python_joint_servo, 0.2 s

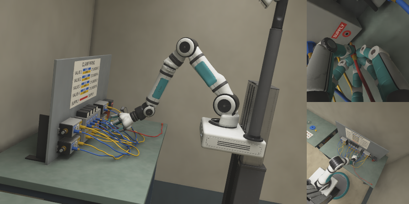R joints 16 39 122 144 38 33, 665 -74 44, 80 16 -58, -60 23 -77, 6, tips 0 -23 143, 9 -6 145, 4 1 143, -4 3 144, -10 -4 145. Torso joints 702. Base. Camera 285 1620 565, 9 -98 -19, -98 -12 15
arm.servo_j([0.276, 0.674, 2.137, 2.507, 0.672, 0.584])
arm.gripper.move(0.006)
arm.move_thumb(0.000, -0.023, 0.143)
arm.move_index(0.009, -0.006, 0.145)
arm.move_middle(0.004, 0.001, 0.143)
arm.move_ring(-0.004, 0.003, 0.144)
arm.move_little(-0.010, -0.004, 0.145)
torso.move(0.702)
base.move(0.000, 0.000, 0.000)

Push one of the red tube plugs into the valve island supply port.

arm.servo_j([0.264, 0.758, 2.163, 2.695, 0.917, 0.423])
arm.gripper.move(0.028)
arm.move_thumb(0.000, 0.001, 0.127)
arm.move_index(-0.028, 0.009, 0.107)
arm.move_middle(-0.019, -0.028, 0.106)
arm.move_ring(0.020, -0.027, 0.105)
arm.move_little(0.027, 0.009, 0.108)
